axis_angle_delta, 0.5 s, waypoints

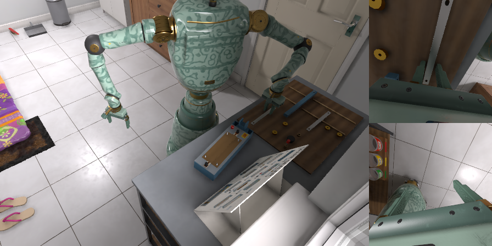R 103 -523 682, 0 0 -100, -56 -83 0, 110. L 322 302 830, 0 0 -100, -89 -45 0, 27. Base. Camera 1175 -427 1798, -65 19 -73, 24 97 3

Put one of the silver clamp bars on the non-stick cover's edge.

right position: 0.0 0.0 0.0
left position: 0.0 0.0 -1.0; rotation: 0.23 -0.96 -0.15 0.1
base: 0.0 0.0 0.0
